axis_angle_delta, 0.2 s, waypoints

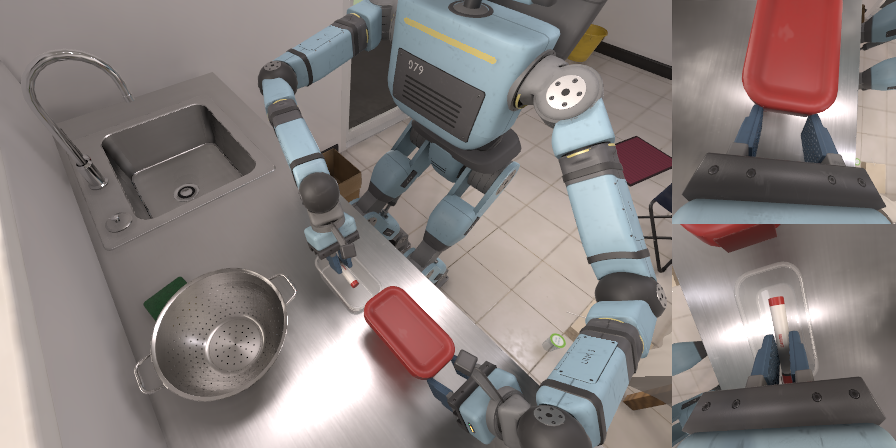R 606 207 93, 2 42 -91, 100 -6 0, 15. L 600 503 99, 0 -70 -71, -100 0 0, 49. Camera 829 483 699, -37 -48 -80, -79 61 0

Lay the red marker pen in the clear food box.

right position: -0.5 2.5 0.1; rotation: 0.02 -0.07 1.00 3.6; gripper: 0.0
left position: 0.0 0.0 0.0; rotation: -0.97 -0.19 0.18 0.1; gripper: 3.9
